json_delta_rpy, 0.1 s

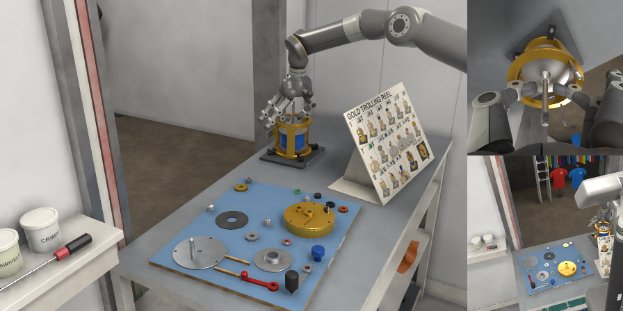R 808 -267 946, 11 -8 -99, 60 80 0, 26, tips 0 -26 158, 30 115 164, 0 24 160, -30 115 164. Base. Camera 105 1147 1522, 52 -75 -41, -83 -55 -4

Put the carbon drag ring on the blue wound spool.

{"arm": {"position": {"x": 0.0, "y": 0.0, "z": 6.4}}}
